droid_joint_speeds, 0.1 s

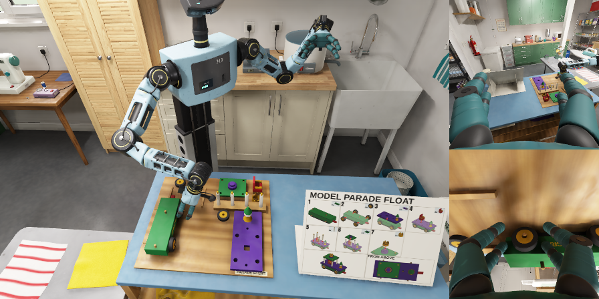R joints 34 54 -52 96 55 -104 77, 395 -357 51, -25 -27 -93, 72 -69 0, 58, tips 19 -37 131, 19 37 131, -19 38 131, -19 -37 131. L joints 11 45 47 117 -66 89 -120, 402 338 501, 59 -79 -16, -80 -59 -7, 112, tips 19 66 131, 19 -66 131, -19 -66 131, -19 66 131. Torso joints 839. Base. Camera 1043 -600 945, -62 43 -66, 60 80 -4

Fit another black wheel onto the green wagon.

[0.10, -0.06, 0.36, -0.11, 0.31, -0.25, 0.74, 0.52, 0.000, 0.042, 0.000, 0.000, -0.052, 0.000, 0.000, -0.050, 0.000, 0.000, 0.052, 0.000, 0.00, 0.00, -0.01, 0.00, 0.00, 0.00, 0.00, 0.00, 0.000, 0.000, 0.000, 0.000, 0.000, 0.000, 0.000, 0.000, 0.000, 0.000, 0.000, 0.000, 0.000, 0.000, 0.000, 0.00]
